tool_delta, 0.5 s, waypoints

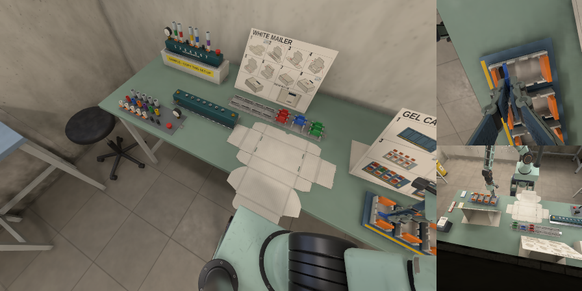R 599 615 90, -1 100 0, 52 1 85, 5. Base. Camera 702, 0 86 51, 100 0 0

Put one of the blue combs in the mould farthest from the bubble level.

R501500513500500500495 B500500500
